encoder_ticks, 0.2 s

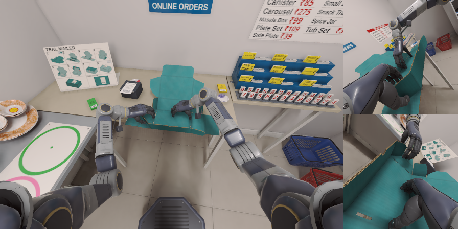R joints 14 48 -39 57 58 -72 -64, 596 -61 866, 12 -1 -99, 23 97 2, 90, tips 14 -7 124, 20 98 125, 4 98 125, -13 99 122, -28 99 105. L joints 11 28 4 73 58 -86 -78, 553 134 895, 21 -36 -91, -36 84 -41, 45, tips 16 -16 124, 21 -76 125, 4 -77 125, -12 -77 122, -27 -78 109. Torso joints 613. Base. Head 0 50. Camera 105 1 1470, 64 0 -77, 0 -100 0
2206,2589,1609,2693,2705,1228,1318,90,14,-7,124,20,98,125,4,98,125,-13,99,122,-28,99,105,2174,2371,2094,2876,2705,1070,1161,45,16,-16,124,21,-76,125,4,-77,125,-12,-77,122,-27,-78,109,613,0,0,2048,2047,2618

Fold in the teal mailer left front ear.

2201,2583,1606,2667,2703,1240,1302,86,15,-3,125,21,97,126,4,98,125,-12,99,122,-28,99,106,2156,2449,2062,2791,2699,1027,1134,43,14,-18,124,21,-76,125,4,-77,125,-12,-77,122,-27,-79,109,612,0,0,2048,2047,2617
